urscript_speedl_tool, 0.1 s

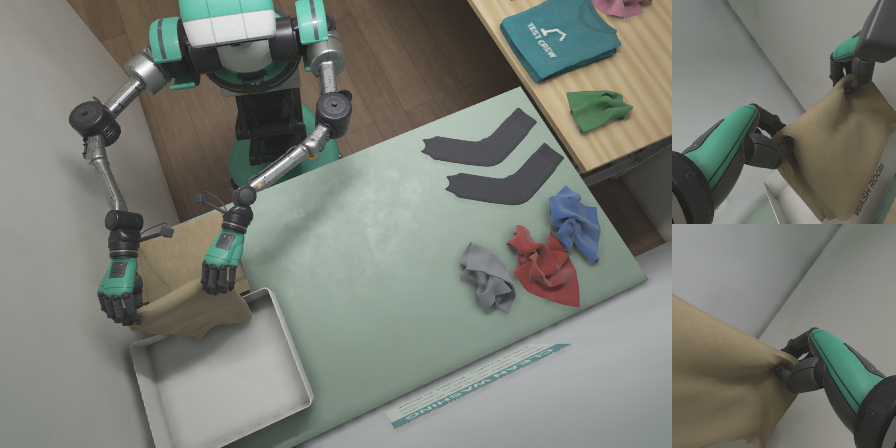R -486 948 64, 6 69 -72, 5 -72 -69, 3, tips 17 43 122, 23 62 126, 5 61 126, -13 57 122, -27 56 109. L -309 949 134, -20 69 -70, 17 72 67, 1, tips 20 -46 121, 22 -64 126, 5 -60 126, -13 -54 122, -28 -55 109. Base. Camera 1206, -2 96 29, 100 2 0

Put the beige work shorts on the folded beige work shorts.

speedl(in_tool([-0.017, -0.071, 0.026, 0.21, 0.06, -0.03]), a=5) # right
rq_move(255) # right
set_thumb([0.000, 0.000, 0.000]) # right
set_index([0.000, 0.000, 0.000]) # right
set_middle([0.000, 0.000, 0.000]) # right
set_ring([-0.006, -0.017, 0.001]) # right
set_little([0.000, 0.000, 0.000]) # right
speedl(in_tool([0.027, 0.068, 0.031, -0.08, 0.02, -0.02]), a=5) # left
rq_move(255) # left
set_thumb([0.000, 0.000, 0.000]) # left
set_index([0.000, 0.000, 0.000]) # left
set_middle([0.000, 0.000, 0.000]) # left
set_ring([0.000, 0.000, 0.000]) # left
set_little([0.000, 0.000, 0.000]) # left
set_base([0.000, 0.000, 0.00])
